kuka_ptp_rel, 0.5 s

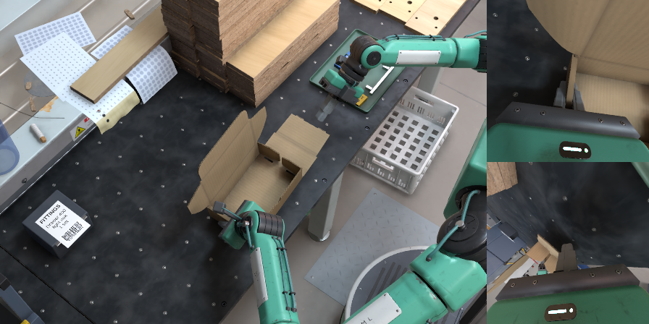R joints 22 40 -34 114 70 -64 87, 525 -120 919, 24 68 -69, -64 -42 -64, 0. L joints 49 60 -74 114 33 -49 64, 596 269 891, 62 -20 -76, -11 -98 17, 9. Torso joints 702. Base. Camera 168 876 2308, 28 -46 -84, -87 -50 -2

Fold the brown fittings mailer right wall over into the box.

R: PTP_REL {A1 -1.75, A2 -4.79, A3 -5.03, A4 3.19, A5 -21.27, A6 4.02, A7 2.84}
L: PTP_REL {A1 0.94, A2 -1.07, A3 -1.00, A4 0.54, A5 -2.12, A6 -3.53, A7 0.39}
L: GRIP(0.0)
